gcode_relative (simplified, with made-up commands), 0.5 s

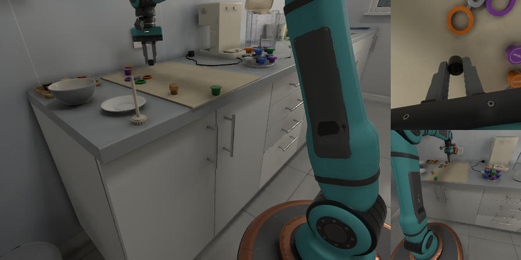R 818 -105 916, 0 0 -100, 71 71 0, 21. Camera 109 511 1085, 55 -69 -47, -79 -61 -3

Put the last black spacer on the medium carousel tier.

G91 G1 X-67.5 Y-96.4 Z30.1 A0.0 B0.0 C0.0 S18.7
